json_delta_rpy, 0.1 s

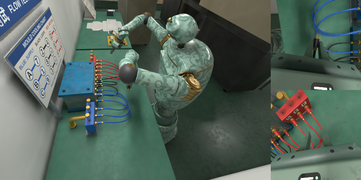R 521 -308 206, 45 -14 -88, -29 -96 0, 34. L 370 49 149, 5 44 -90, 99 -12 -1, 17. Base. Camera 394 666 790, -8 -67 -74, -100 2 9

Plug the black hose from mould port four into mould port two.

{"left": {"position": {"x": 9.6, "y": 0.2, "z": 3.1}, "rotation": {"roll": 0.4, "pitch": -0.1, "yaw": -4.1}, "grip": 0.00}}
